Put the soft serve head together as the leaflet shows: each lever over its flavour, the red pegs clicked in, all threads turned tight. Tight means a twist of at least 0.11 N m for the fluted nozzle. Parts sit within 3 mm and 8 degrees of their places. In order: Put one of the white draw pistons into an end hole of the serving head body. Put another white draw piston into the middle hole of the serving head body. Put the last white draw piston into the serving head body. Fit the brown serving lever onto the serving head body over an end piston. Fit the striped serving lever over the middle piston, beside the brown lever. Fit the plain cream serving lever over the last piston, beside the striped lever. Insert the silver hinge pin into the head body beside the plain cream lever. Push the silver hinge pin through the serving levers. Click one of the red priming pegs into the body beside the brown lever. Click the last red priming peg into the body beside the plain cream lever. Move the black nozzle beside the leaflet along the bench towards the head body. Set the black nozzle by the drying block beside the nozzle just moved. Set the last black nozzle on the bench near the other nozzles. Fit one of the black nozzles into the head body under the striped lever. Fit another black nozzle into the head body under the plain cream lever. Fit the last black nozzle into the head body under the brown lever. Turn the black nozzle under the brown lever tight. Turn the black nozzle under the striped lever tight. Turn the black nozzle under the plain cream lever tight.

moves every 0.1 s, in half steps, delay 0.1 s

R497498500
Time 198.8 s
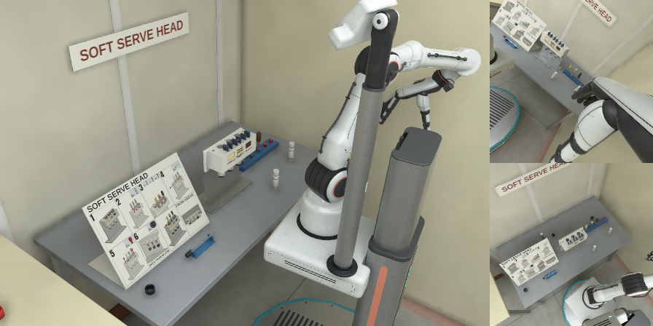C532 R651688618500600500414500550136t521485675i530648677m506649678r482650673l460647646e595609553

hold
Ri501500500m501500500r500485502l500497502
Ri503500500m502500500r501441491l502469509
Rm503500500r502417458l509424494
Ri502501500r503434425l510416453
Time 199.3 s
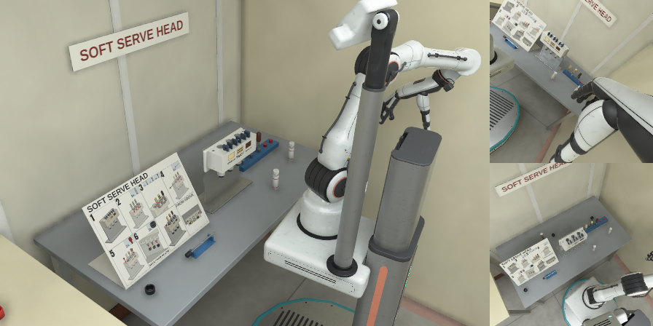C532 R651688618500600500414500550136t521485675i532648677m507649678r483603669l462623654e595609553

Rr501474440l505452435
Rr501495474l502489452
Rr501500497l500500485
Ri501499500r501500494l501501494
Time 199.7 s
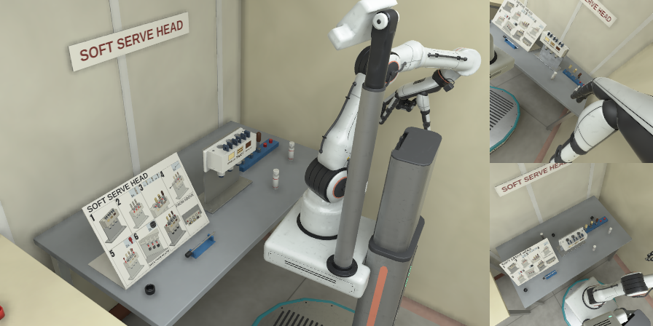C532 R651688618500600500414500550136t521484675i533648677m509649678r485557600l469555589e595609553

R485506511500498500500t500506502i501494501m500494500
R468518527500494500500t500511501i500490500m500488500r500500496
R450530547500490500500t500511501i500494499m500488500l500500499
R437538559501488499500t500511500i500496498m500488500
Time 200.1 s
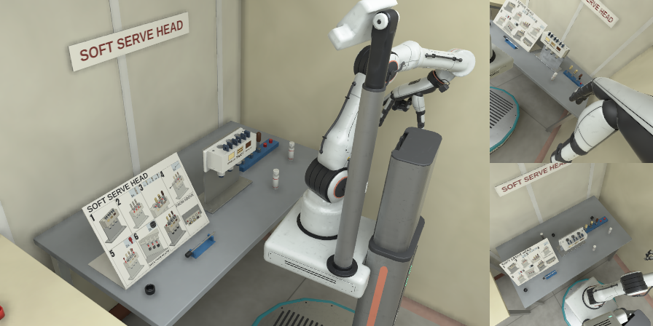C532 R647691622499600500412500548123t522493677i533636680m509640678r486557594l470556585e595609554

R432540565501486499500t500511500i500493499m500488500
R430540567501486499500t500511500i500489500m500488500
R430542567501486501500t500511500i500489500m500488500
R428542567501486501500t500511500i500489500m500488500
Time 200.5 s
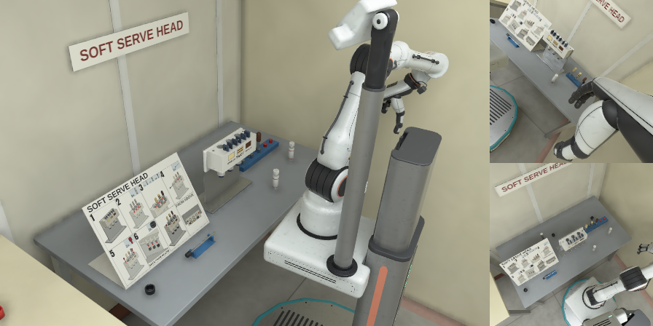C532 R632700636500600499408501538097t522507677i533626678m509624678r486557594l469556585e593610559

R432540565503488500500t500510500i500489500m500488500
R430542567504488501500t500509500i500489500m500488500
R430542567504486501500t500510500i500488500m500488500
R430542567504486501500t500509500i500488500m500488500
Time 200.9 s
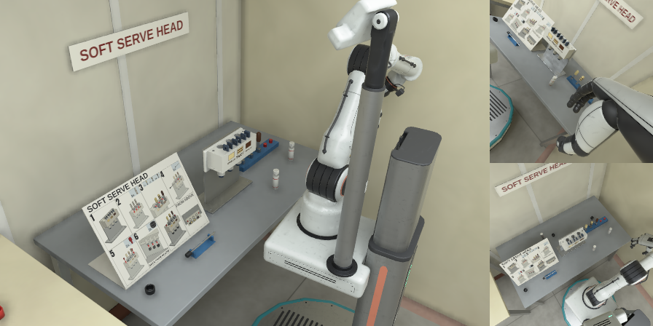C532 R618709651500600498404500529069t522520677i533611678m509608678r486557594l469556585e593613567

R432540565504486501500t500510500i500488500m500495500
R432542565503486500500t500510500i500494500m500495500
R432542565503488500500t500500499i500499500m500498500
R432542565504488501500t500508498i500494499m500493498r500500498l501500498
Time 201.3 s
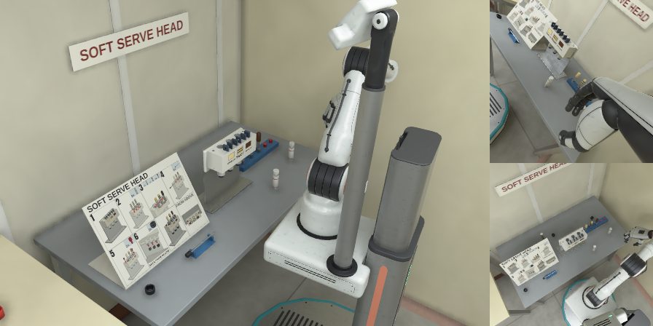C532 R603719665500600498402501518045t522532677i533599678m509599678r486557594l469556585e592618578

R432542565504486501500t500502500i500498500m500499500r500500499l501500500
R433542566504486501500t500503501r500500501
R433542566503486500500t500501500i500499500m500500501r500500501
R432542565503486500500t500501500i500501500m500501500
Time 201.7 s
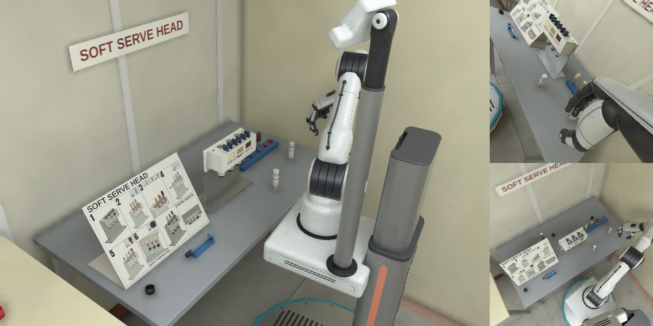C532 R588728680500600498400500508041t522535677i533596678m509596678r486557594l470556584e589625591

R430542567504486501500
R432542565504486501500
R433542566504488501500
R435542565504488501500
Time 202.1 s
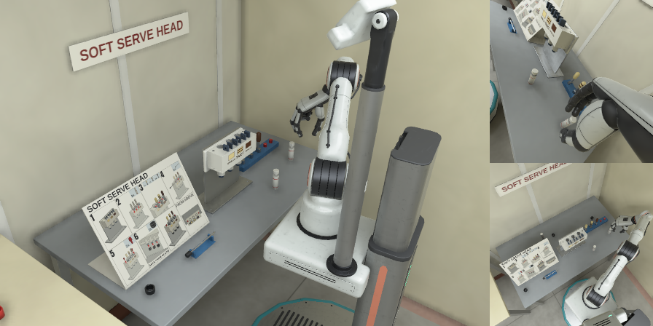C532 R573737694500600498400500498040t522536676i533597678m509597678r486557594l470556585e585638604

R444536554504488501500
R457526542503490500500
R476514524
R491504508
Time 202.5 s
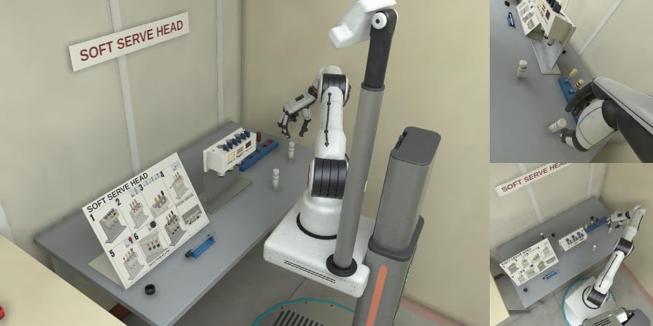C532 R562745705501600498401500490040t522536676i533597678m509597678r486557594l470556585e581653615

R500498500504500501500
hold
hold
R498512496
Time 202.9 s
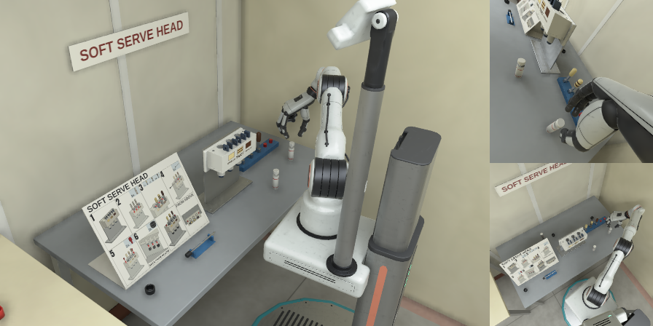C532 R562745705500600500401500490040t522536676i533597678m509597678r486557594l470556585e580654615

R495536493
R494552492
R497548495
R498532496
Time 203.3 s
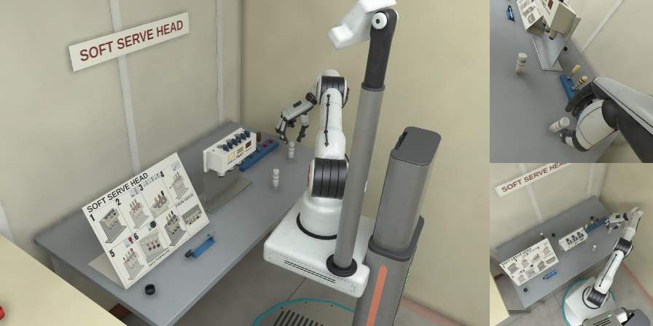C532 R561753704500600500401500490040t522536676i533597678m509597678r486557594l470556585e580655616

R500512497
hold
hold
hold
hold
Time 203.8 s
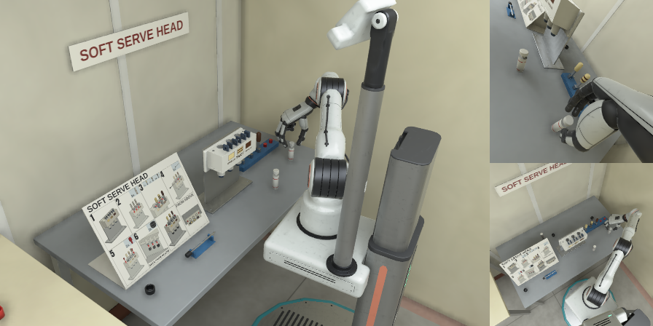C532 R561756704500600500401500489040t522536676i533597678m509597678r486557594l470556585e580657617

R500496497
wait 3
Rt500503500i500496500m500497500
Rt500508500i500491500m500491500
Rt500511500i500488500m500488500
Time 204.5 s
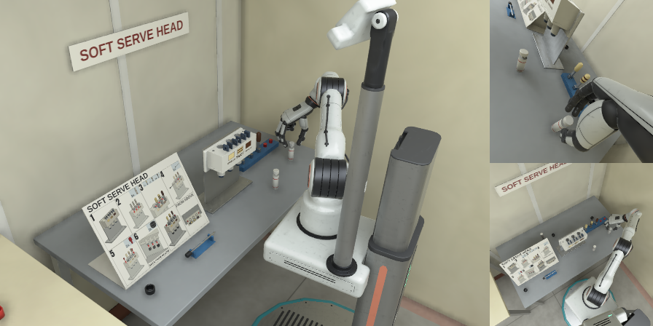C532 R561756704500600500401500490039t522536676i533596678m509596678r486557594l470556585e580656617

Rt500511500i500489500m500489500
Rt500505500i500494500m500495500
Rt500499499i500499499m500500499
Rt501511496i499494497m500495497r500500497l500500498
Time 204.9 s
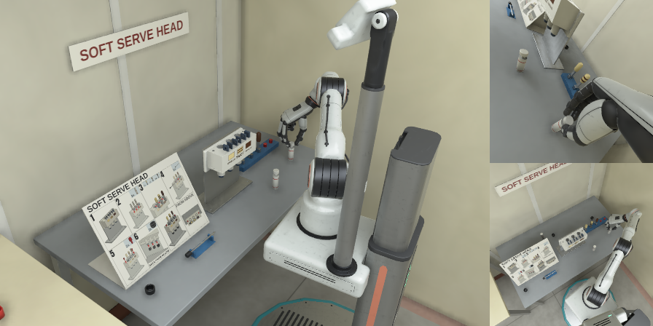C532 R561756704500600500401500490018t522546677i534585679m509585678r486557594l470556585e580656617

Rt502522492i498490496m500490495r500500496l500500496
R500490497t503528490i498487495m499488494r500500496l501500496
R500464497t503527490i497486495m499488494r500500496l501501496
R497432495m499487495r500500496l501501496
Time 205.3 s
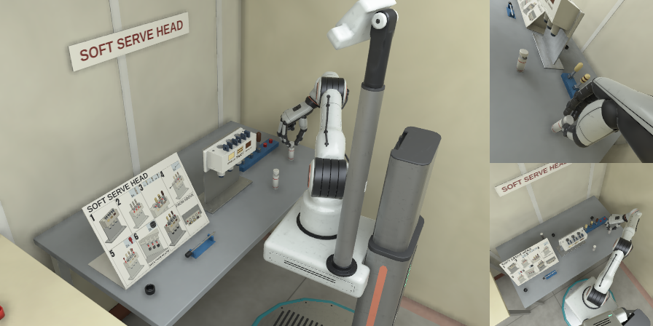C532 R561756704500600500401500489015t522548675i534584678m509584677r486557590l470556581e580656617

R486408485500496500500r500501496
R479398476500492500500r500501496l500501497
R474394472500490500500
R471394469497488500500r499501496l500501497
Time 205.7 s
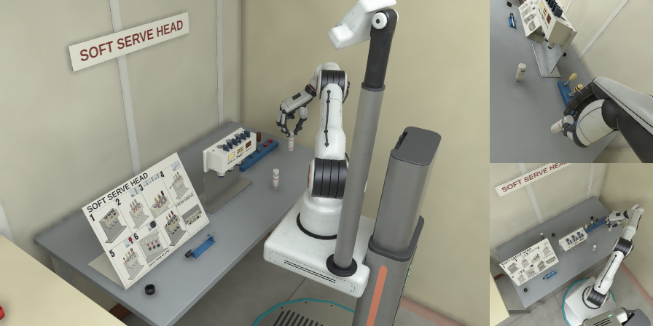C532 R558739702500600501401500487014t522548675i533584678m508583677r486557585l470557577e578647612

R470398468497488500500
R471398469497490500500t502526491i498485495m500488494r500501497l500501498
R473396468497490500500
R470398468497488500500r500502499l500501499
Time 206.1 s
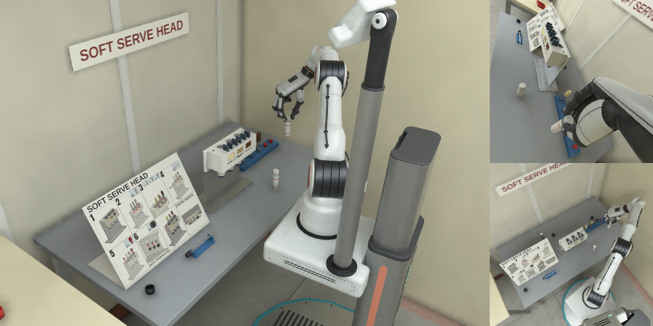C532 R553716695500600502402500479014t522548675i533584678m508583677r486558581l469558574e575636605

R468398467497488500500
R464400463496490499500i497487495r499502499
R458406454496488499500
R450414448497488500500
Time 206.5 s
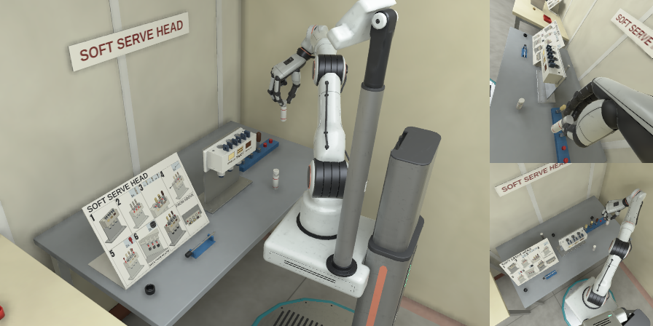C532 R546694688500600501404500471014t522548675i534583678m509583677r486560580l469559573e572630599

R444424440497488500500
R438438434497486500500
R430452428497486500500
R426466424497488500500
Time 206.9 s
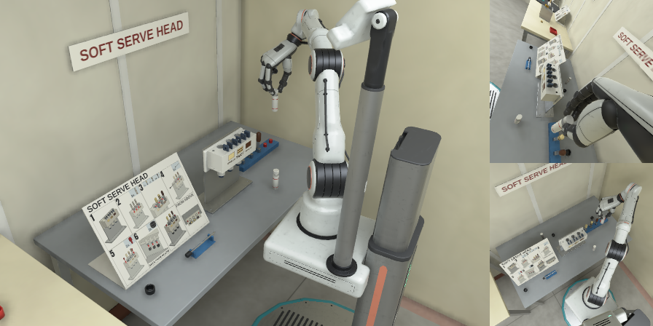C532 R534678676500600501408500462014t522548675i534583678m509583677r486561580l469559573e567622590

R423480418497490500500
R423492418497490500500
R423498418499488501500
R423502418499488501500
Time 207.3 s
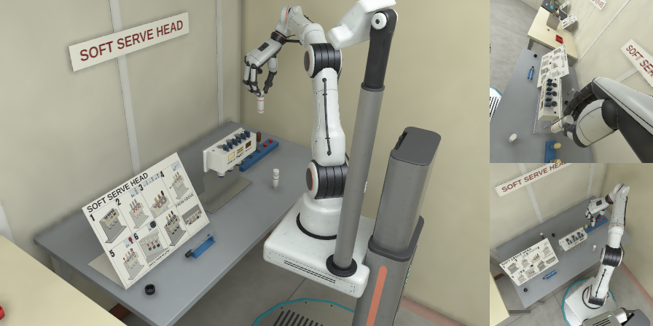C532 R519674660501600501411501454014t522548675i534583678m509583677r486561580l469559573e562614577

R424506417499490501500
R424510420499490501500
R424512420499490501500
R424514420499488501500
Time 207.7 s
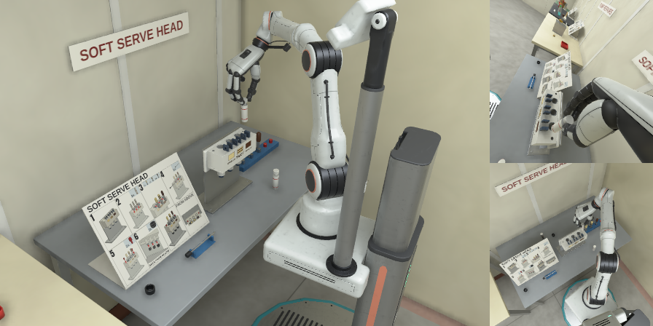C532 R502676642501600501415501447014t522548675i534583678m509583677r486561580l469559573e559609566

R427516422499488501500
R432518426497490503500
R445516441499494504500
R461512457499496504500
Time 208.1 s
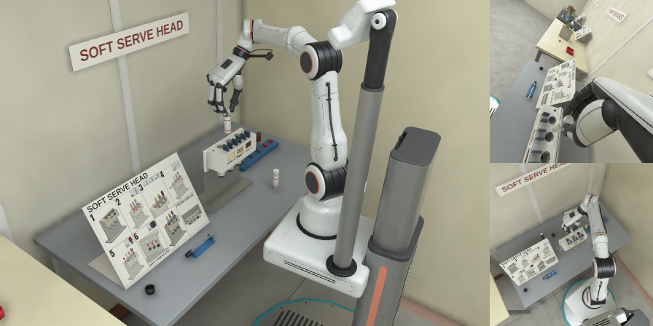C532 R487679626502600500420501440014t522548675i534583678m509583677r486561580l469559573e557607558

R480506477
R495502493499498501500
hold
hold
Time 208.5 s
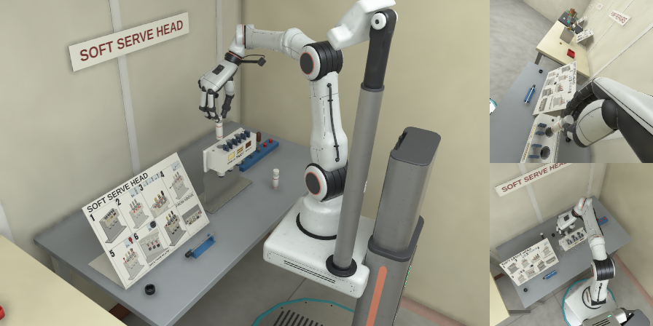C532 R481681620501600500421501439014t522548675i534583678m509583677r486561580l469559573e557607556

hold
R501498499
hold
R501498501
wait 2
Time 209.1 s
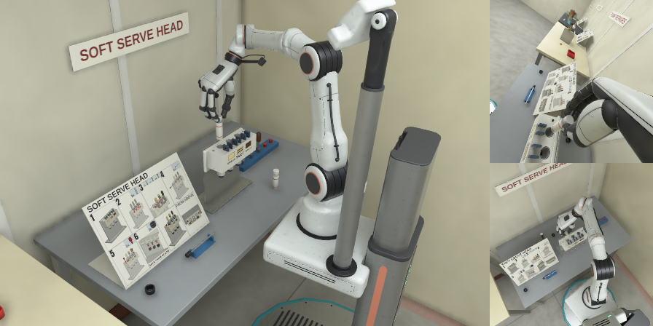C532 R481681620500600500421500438014t522548675i534583678m509583677r486561580l469559573e556607557

R501502499
R506520500499500501500
R509536502497500503500
R507540504497500503500
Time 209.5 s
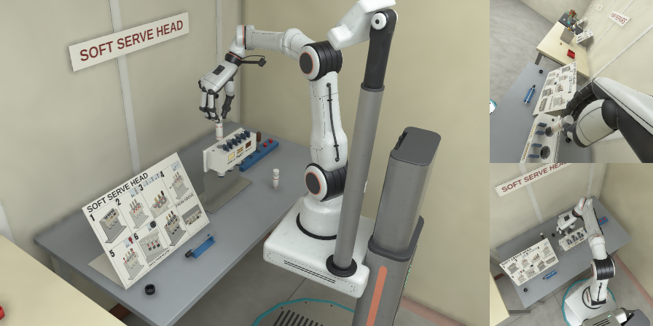C532 R482683620500600500421500438014t522548675i534583678m509583677r486561580l469559573e556607557

R504532501
R503526500499500501500
R501524499
R501530499
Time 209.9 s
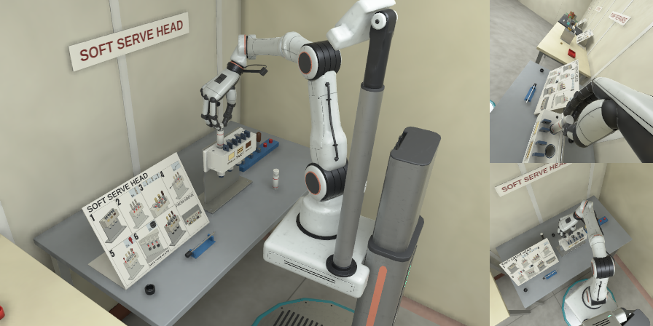C532 R482691621498600498421497438014t522548675i534583678m509583677r486561580l469559573e556607559

R503536497
R503544497
R501546499
R501544499
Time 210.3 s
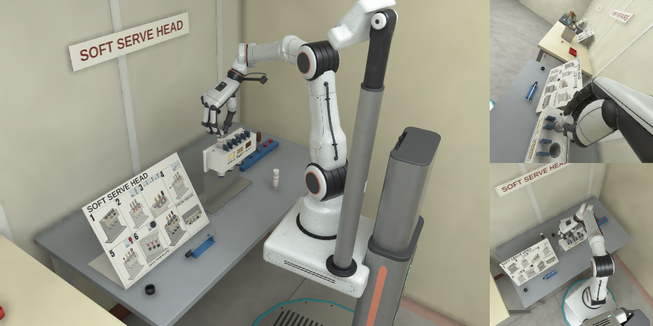C532 R483699621498600498421497438014t522548675i534583678m509583677r486561580l469559573e555608560

R501538499
R501520499
hold
R501498499
